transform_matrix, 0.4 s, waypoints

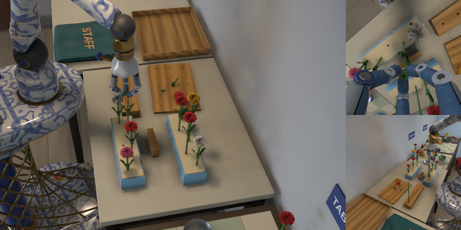R 275 -265 266, 0 0 -100, 100 8 0, 11, tips 0 -13 147, 12 8 146, -13 7 146. Base. Camera -184 -1195 1225, 40 57 -72, 84 -54 4
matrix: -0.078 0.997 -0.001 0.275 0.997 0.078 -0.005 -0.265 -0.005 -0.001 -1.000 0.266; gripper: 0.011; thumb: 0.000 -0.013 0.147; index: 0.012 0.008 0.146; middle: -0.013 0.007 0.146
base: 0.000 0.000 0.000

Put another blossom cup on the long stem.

matrix: -0.078 0.997 -0.001 0.277 0.997 0.078 -0.004 -0.264 -0.004 -0.001 -1.000 0.257; gripper: 0.000; thumb: 0.000 -0.010 0.145; index: 0.007 0.005 0.144; middle: -0.007 0.005 0.144
